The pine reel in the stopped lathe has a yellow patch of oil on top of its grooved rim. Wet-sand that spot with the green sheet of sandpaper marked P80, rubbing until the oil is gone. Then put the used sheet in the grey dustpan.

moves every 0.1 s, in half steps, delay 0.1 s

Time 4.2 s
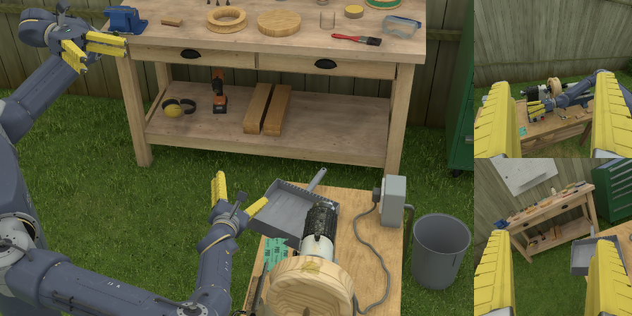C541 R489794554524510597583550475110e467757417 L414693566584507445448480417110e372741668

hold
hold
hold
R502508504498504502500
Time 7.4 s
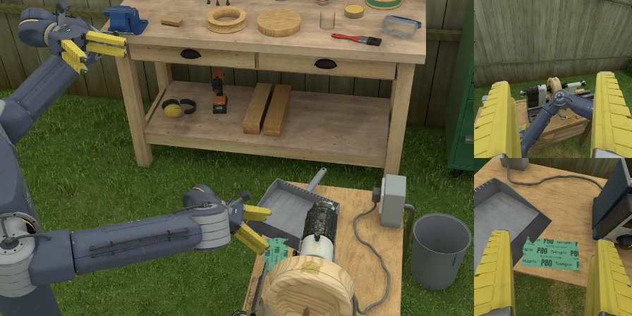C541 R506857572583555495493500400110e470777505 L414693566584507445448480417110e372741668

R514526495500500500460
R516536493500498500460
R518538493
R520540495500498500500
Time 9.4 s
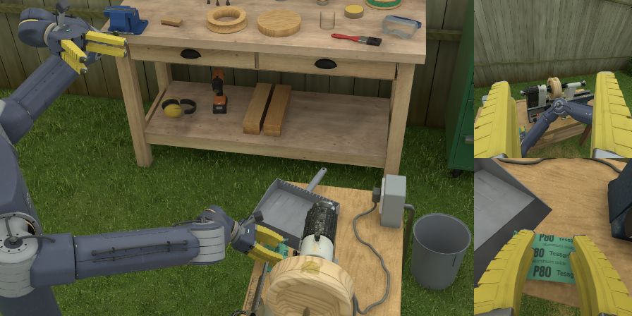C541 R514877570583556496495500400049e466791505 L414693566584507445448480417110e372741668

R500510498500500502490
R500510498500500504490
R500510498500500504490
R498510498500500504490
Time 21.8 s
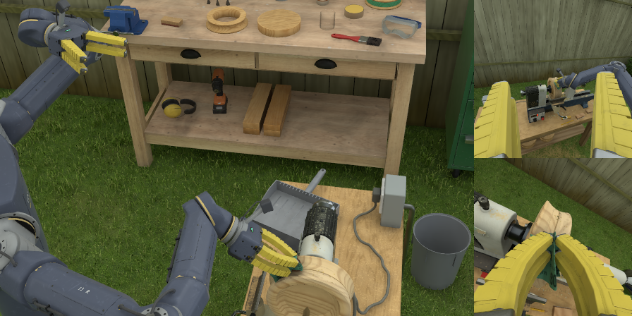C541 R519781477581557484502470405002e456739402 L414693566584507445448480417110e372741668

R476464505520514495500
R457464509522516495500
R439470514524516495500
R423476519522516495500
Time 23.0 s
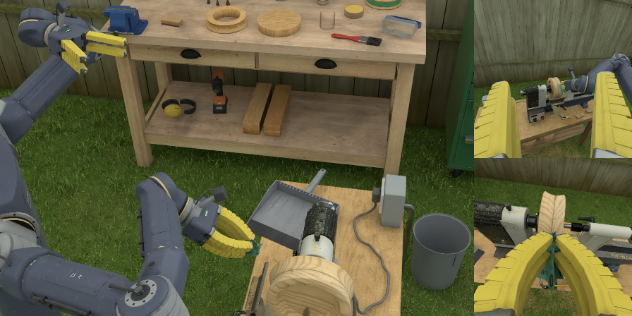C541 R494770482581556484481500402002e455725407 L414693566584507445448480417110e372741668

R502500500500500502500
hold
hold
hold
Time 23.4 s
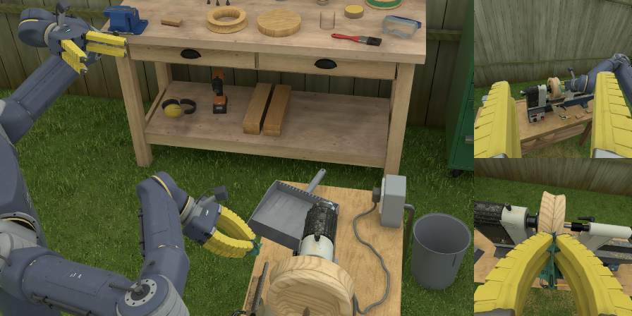C541 R495770483581557484481500402002e455725407 L414693566584507445448480417110e372741668

hold
hold
hold
hold
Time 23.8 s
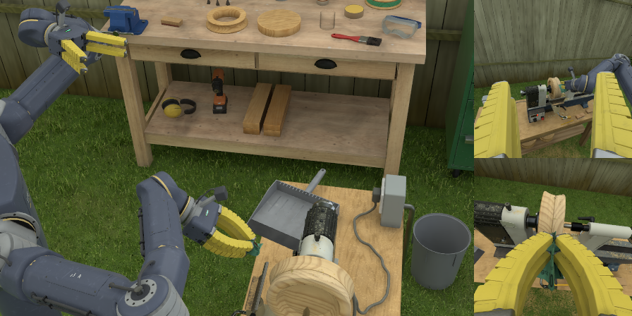C541 R495770482581557484481500402002e455725407 L414693566584507445448480417110e372741668

R516498497
R539496492500500504500
R565494486502498508500
R585492481501498510500
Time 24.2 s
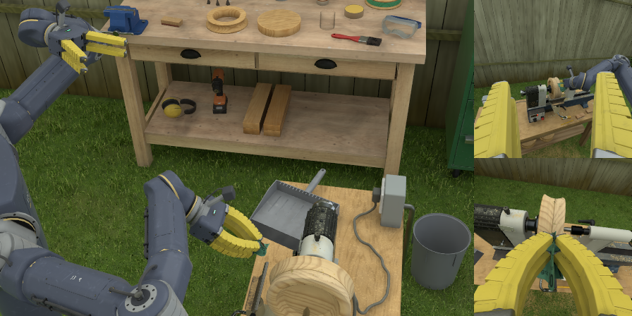C541 R502770481579560484481500402002e455729404 L414693566584507445448480417110e372741668

R595488480502498508500
R599488480502498508500
R601494478501498510500
R601502478501498512500e510510509
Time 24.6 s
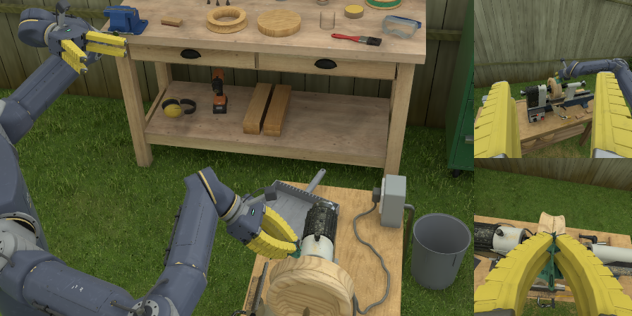C541 R521768477575565485482499402002e455733403 L414693566584507445448480417110e372741668

R601510480501498512500
R597518480501496512500
R579530483501496512500
R555538487501498510500
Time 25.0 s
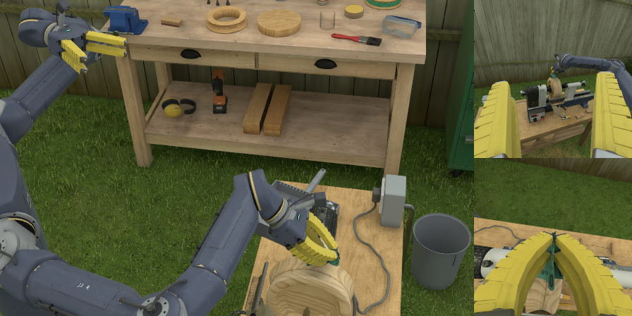C541 R543772473567573487484498401002e459737407 L414693566584507446448480417110e372741668

R522540495
R496540500498498500500
R484534495490488501500
R484526495486482503500
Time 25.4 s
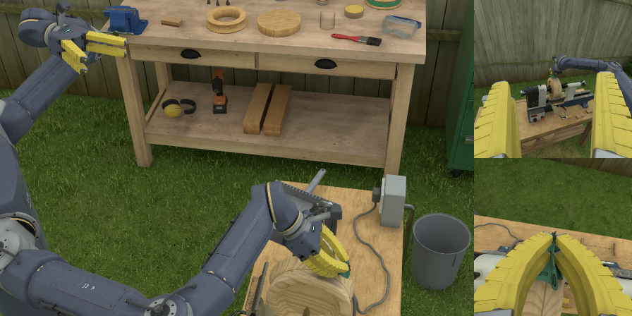C541 R545780472565575487487494401002e460740407 L414693566584507445448480417110e372741668

R492516502500500500500
R497506512518522495500
R503502520528534494500
R503502520528530496500
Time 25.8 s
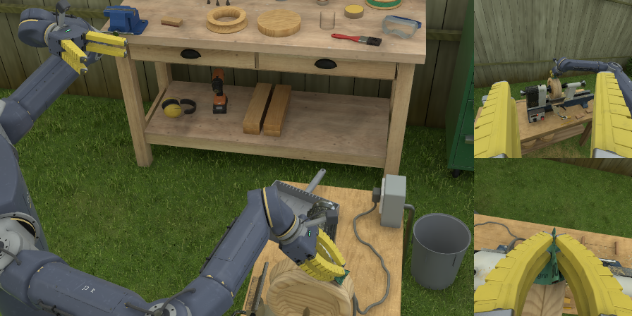C541 R544781473565574487477503403002e460741407 L414693566583507445448480417110e372741668

R500502508506506498500
R496502496486482503500
R500490492480478503500
R500478492484484499500
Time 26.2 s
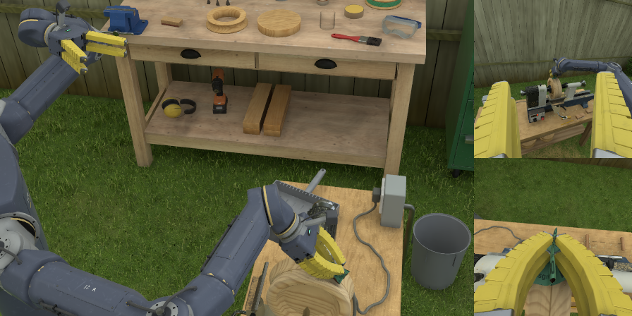C541 R544781473566574487482499402002e460741407 L414693566584507445448480417110e372741668

R482474497485486491500e489488485
R462482500483486483500
R466500500487488487500
R482516501492494494500
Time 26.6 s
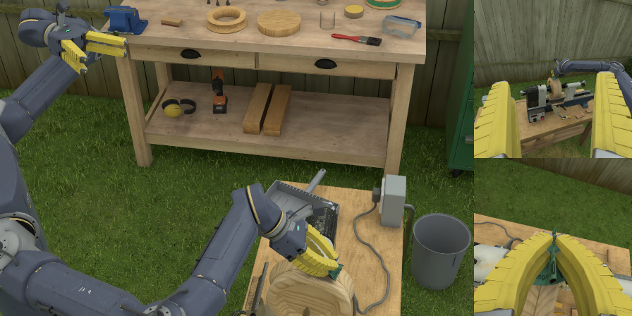C541 R538777472573567486491489401002e457740403 L414693566583507445447480417110e372741668

R496516506508510496500
R499508514526524496500
R503504520534532494500
R503504520532528494500
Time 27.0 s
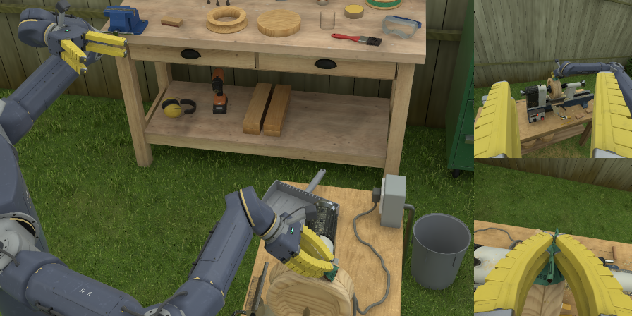C541 R538779473574566486481500402002e458741404 L414693566583507445447480417110e372741668

R502504508508506498500
R496504498484484505500
R498492494478480505500
R496480494482484501500
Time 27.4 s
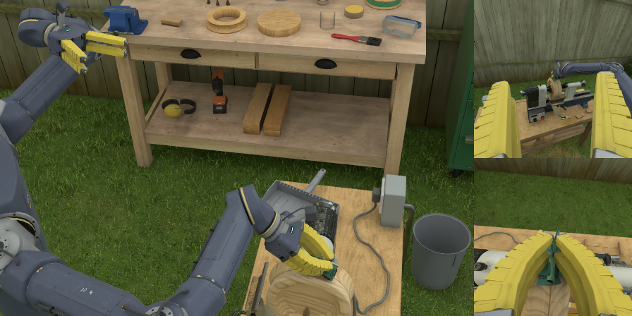C541 R538778474574566485482499402002e458741404 L414693567584507446448480417110e372741668

R482480497482486493500
R466490502483488487500
R470508500485490489500
R486518499490494495500
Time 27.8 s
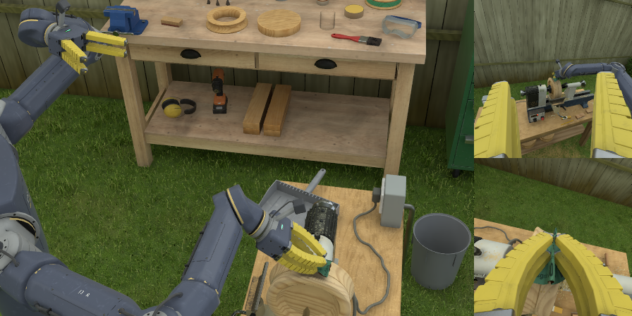C541 R533776474579559485490488401002e456741402 L414693566583507445447480417110e372741668

R498518506510508497500
R501510512530522494500
R503506516541530492500
R505504516537528492500e509494517
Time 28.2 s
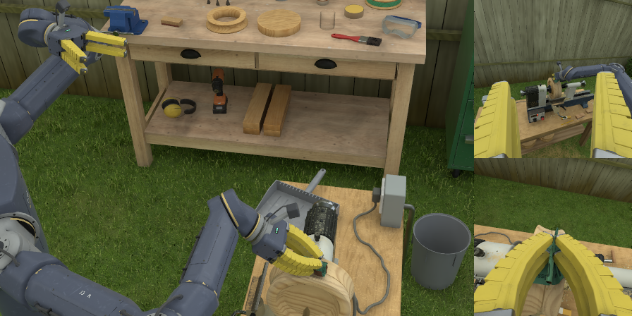C541 R532778475580558484481500402002e457742402 L414693566583507445448480417110e372741668

R502504506508506498500
R498506498482484505500
R494492494474480506500
R484480495478484503500
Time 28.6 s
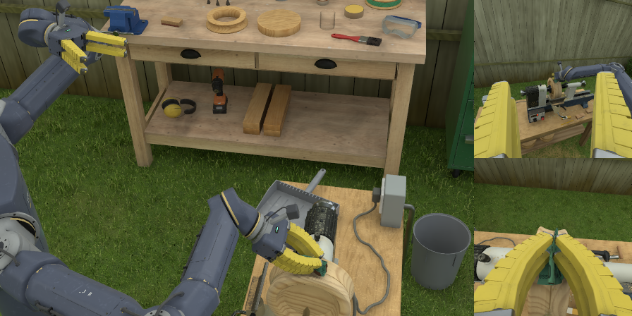C541 R532777475580558484482499402002e457741403 L414693566584507446448480417110e372741668

R458490505476484503500
R435512510472480504500
R451524507474482506500
R480526501484488505500
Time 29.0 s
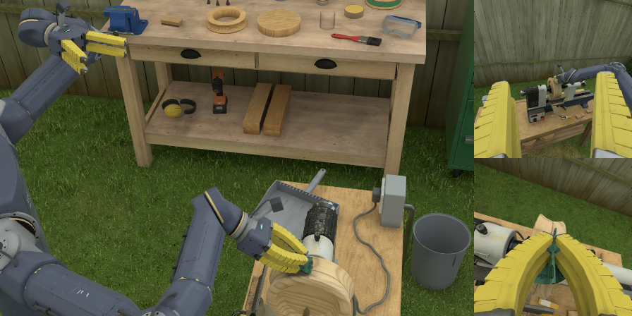C541 R522778476581556484495480402002e456741401 L414693566583507445447480417110e372741668

R500520504516512497500
R506514508549534491500
R505508510565546488500
R503504510561542490500
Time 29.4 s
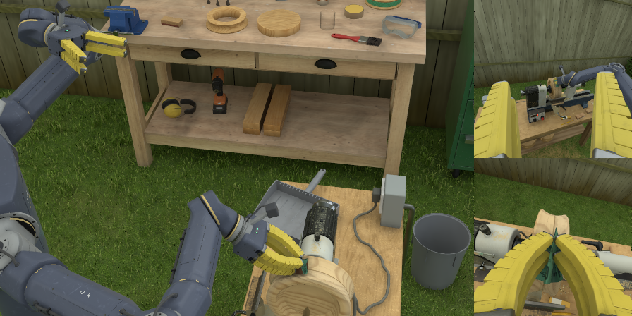C541 R522780477581556484477506403002e457742402 L414693566583507445448480417110e372741668

R502506502516510499500
R500504496469478508500e496494496
R496486496465476508500e494484498
R486468501
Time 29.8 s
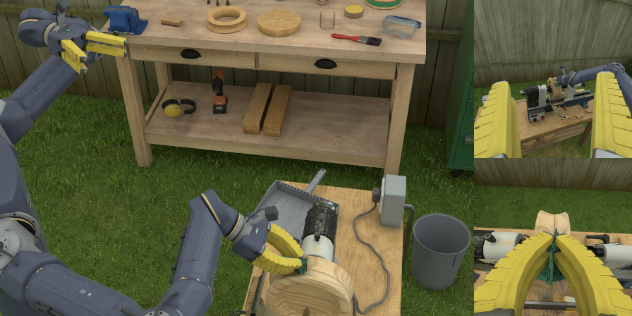C541 R522779477581557484480501402002e457741402 L414693566584507445448480417110e372741668

R455458509498498500500
R425460518
R407474520
R403486520
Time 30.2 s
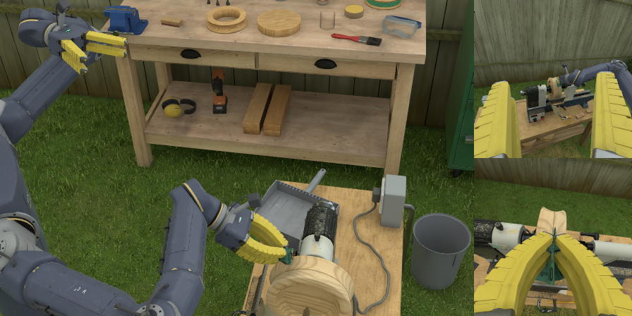C541 R508772480581556485481500402002e456734403 L414693566583507445448480417110e372741668

R419494515
R443496511
R472500506
R490500503
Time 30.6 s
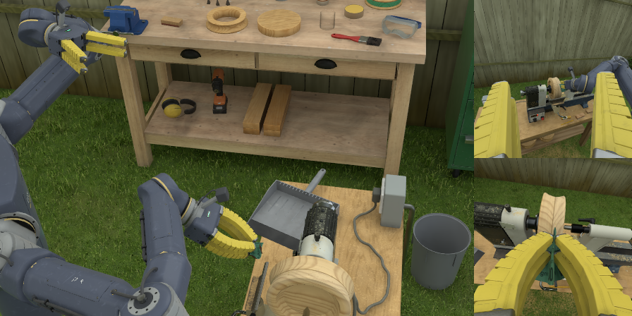C541 R495770482581556485481500402002e456728406 L414693566583507445448480417110e372741668

hold
hold
hold
hold
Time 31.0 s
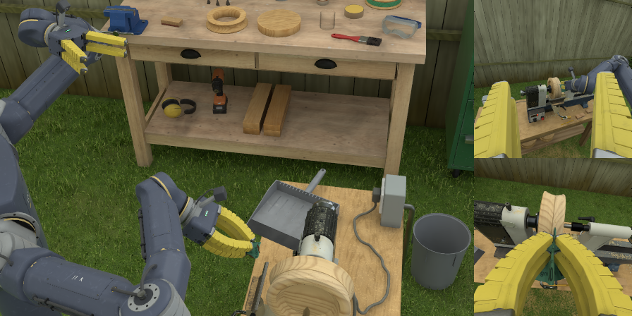C541 R494771482581557484481500402002e456727407 L414693566584507445448480417110e372741668

hold
hold
hold
R520496495500500502500
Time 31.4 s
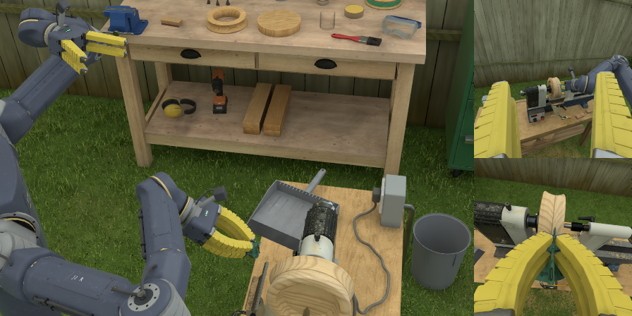C541 R494771482581557484481500402002e456727407 L414693566584507445448480417110e372741668

R543494491500500504500
R569492484500498506500
R589488481500498506500
R603488478500498506500
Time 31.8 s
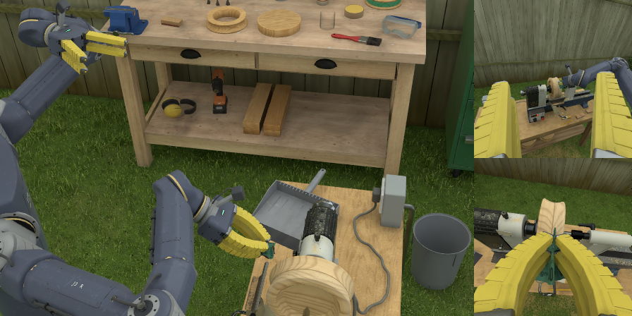C541 R508769480578560484481499402002e455733403 L414693566584507445448480417110e372741668

R607490478500498506500e502520494
R607496478502498508500e506514502
R605504478502496508500
R591518479500496508500
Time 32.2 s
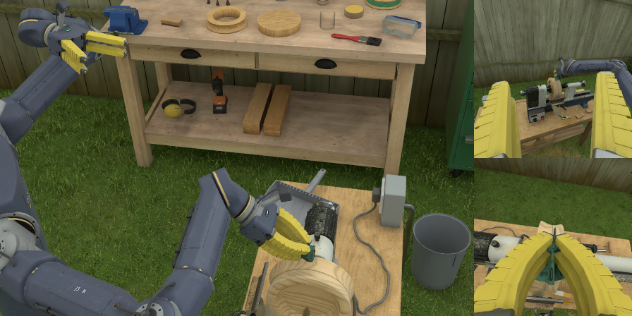C541 R531768475574565485483498402002e457737404 L414693566584507446448480417110e372741668

R571530482500498506500
R535538492500498504500
R504544498
R490538497492490502500
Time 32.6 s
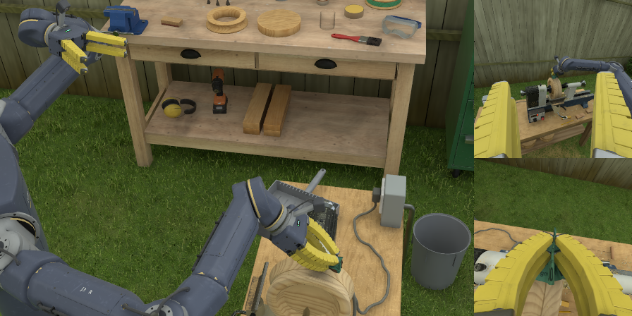C541 R540776473572568486484496401002e459741405 L414694566584507445448480417110e372741668

R490526491482482503500
R491514483482482503500
R491510477486486503500
R494502472492492502500
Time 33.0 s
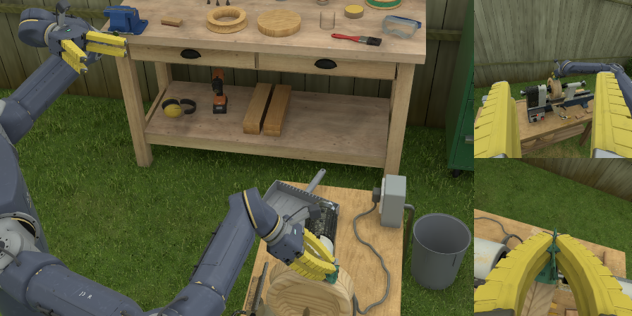C541 R538779470572568486496485401003e457743402 L414693567584507445448480417110e372741668

R496500472
R499506490
R503506510498500500490
R505492516498502500500
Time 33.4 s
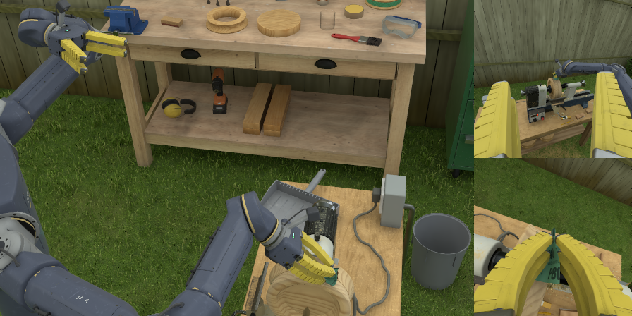C541 R538779469573568487497484401002e456744401 L414693566583507445447480417110e372741668

R499476518502504494500
R473476520507508482500
R449490521508510472500
R457508513501504480500e496502494
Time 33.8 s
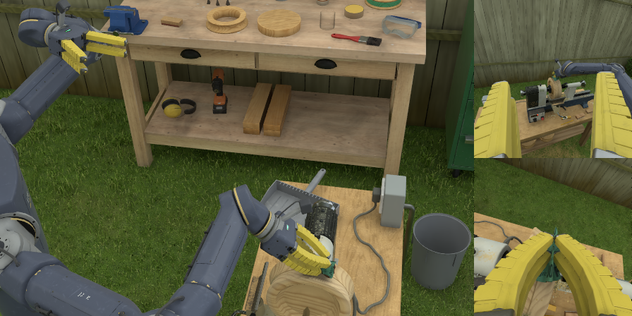C541 R534775473577562485492487401000e457743402 L414693566584507445448480417110e372741668

R480520503492496494500
R495518488486492501500
R495510478484490503500
R494502474490494503500
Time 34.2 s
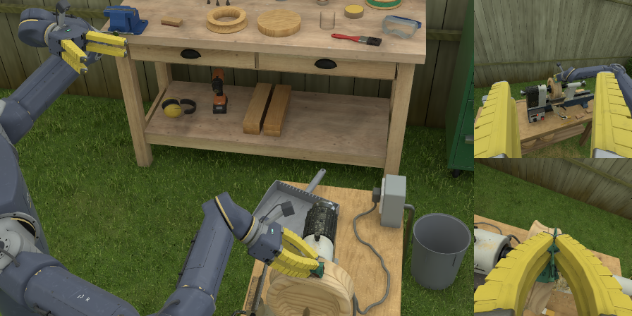C541 R530778472581556485495480402000e455744399 L414693567584507445448480417110e372741668

R496500474
R501504490498500502500
R504506508
R501494518500500502500
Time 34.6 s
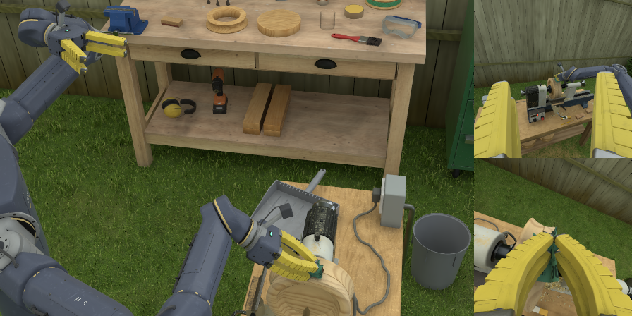C541 R530778471581556484496479402000e455744399 L414693566583507445447480417110e372741668

R489480519502502502500
R461494524504504500500
R438518528
R455532517492496502500 L500500500
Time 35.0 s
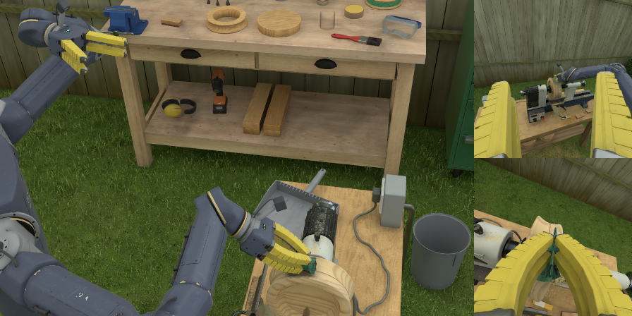C541 R522777476581557484494481402000e456742401 L414693567584507445448480417110e372741668

R482530503480488505500
R497522490474480506500
R497512480472480506500
R496506472482486505500
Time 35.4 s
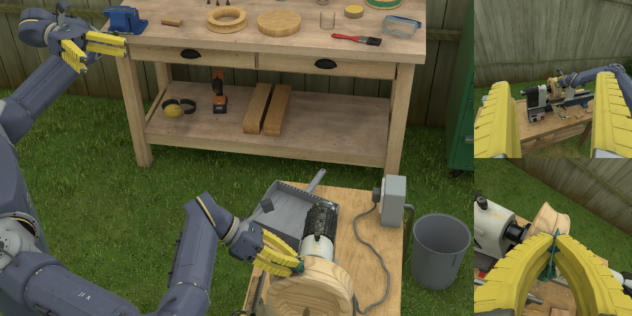C541 R519781475581556484506465407001e455744400 L414693566584507445448480417110e372741668

R493502476492494504500
R500504492
R507508510500502502500
R505502512504506500500
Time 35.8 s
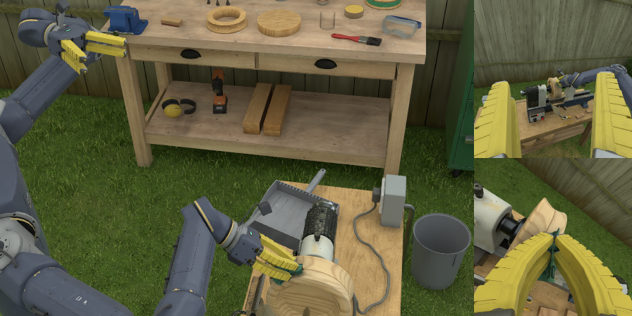C541 R519781474581556485509462408000e455744399 L414693566583507445447480417110e372741668

R498490504510508499500e502486506
R490476499518512497500
R480468501524518495500
R461466510526520494500
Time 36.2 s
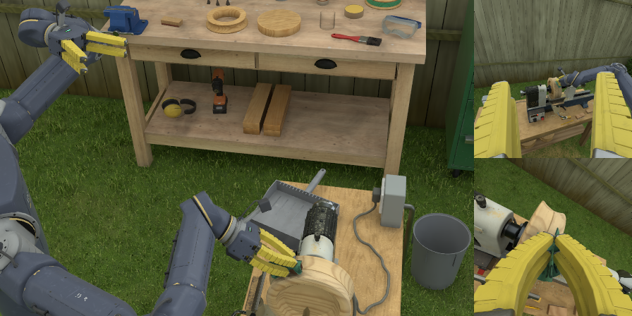C541 R516777475581557484500474403000e455741399 L414693566584507445448480417110e372741668

R445470519528520494500
R424476528526520496500
R416484531524518495500
R428488528518514497500
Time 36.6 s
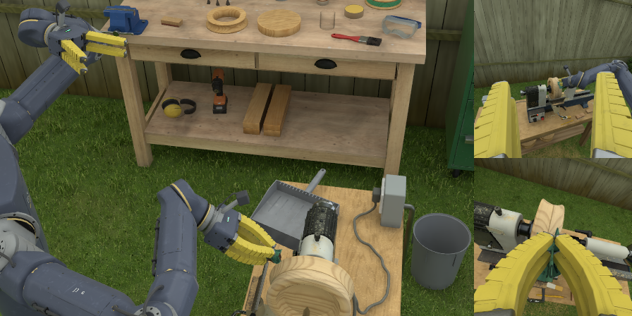C541 R502772480581556485486494401000e456734403 L414693566583507445448480417110e372741668

R449492519514510499500
R473496508
R492500504502504500500
R500500500500502500500 L500500500
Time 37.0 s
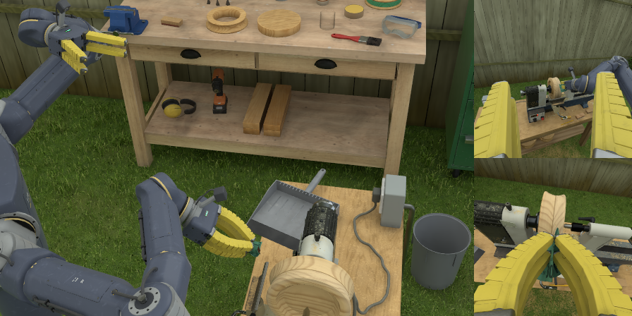C541 R494771482581557484481500402000e456729406 L414693566583507445448480417110e372741668

hold
R500500502
R497506516500498500500
R494512534500496500500
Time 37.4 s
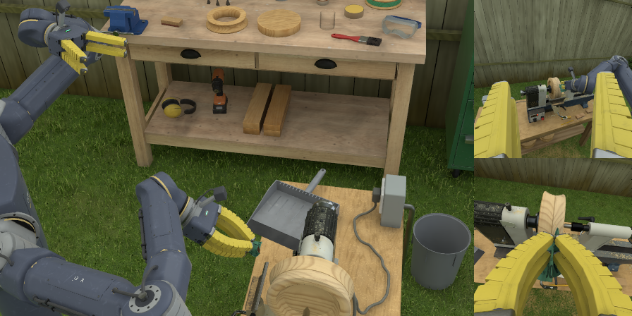C541 R494771484581557485481500402000e457728408 L414693566584507445448480417110e372741668

R491518556500492500500
R489526576500488500500
R491532590500486500500
R490538598500484502500
